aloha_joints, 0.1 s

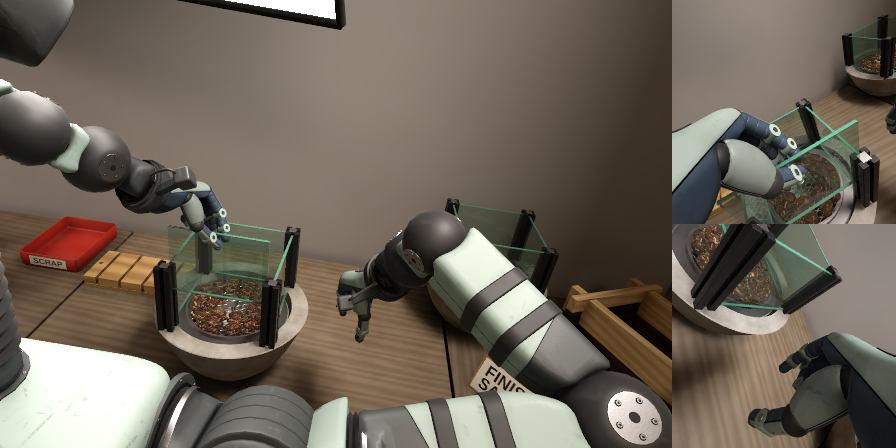R joints 160 80 50 132 70 -12 -63, 394 -282 1019, 1 -1 -100, 87 49 0, 30, tips 13 10 105, 12 69 105, 5 36 62, -8 34 55. L joints 150 17 82 123 56 -3 37, 378 -79 1140, 5 -49 -87, -100 3 -7, 0, tips 13 -31 104, 20 -43 104, 4 -42 105, -9 -30 52. Torso joints 686. Base. Camera -181 -263 1490, 88 4 -47, 10 -99 11
[2.624, 0.297, 1.436, 2.155, 0.977, -0.060, 0.640, 0.00, 0.013, -0.031, 0.104, 0.020, -0.043, 0.104, 0.004, -0.042, 0.105, -0.009, -0.030, 0.052, 2.785, 1.396, 0.871, 2.310, 1.213, -0.209, -1.097, 0.38, 0.013, 0.010, 0.105, 0.012, 0.069, 0.105, 0.005, 0.036, 0.062, -0.008, 0.034, 0.055, 0.686, 0.000, 0.000, 0.000]

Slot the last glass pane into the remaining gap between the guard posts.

[2.565, 0.273, 1.419, 2.223, 0.980, 0.047, 0.687, 0.00, 0.014, -0.044, 0.099, 0.019, -0.039, 0.102, 0.004, -0.036, 0.102, -0.009, -0.030, 0.053, 2.785, 1.397, 0.872, 2.310, 1.214, -0.210, -1.097, 0.38, 0.013, 0.010, 0.105, 0.012, 0.069, 0.105, 0.005, 0.036, 0.061, -0.008, 0.034, 0.055, 0.686, 0.000, 0.000, 0.000]
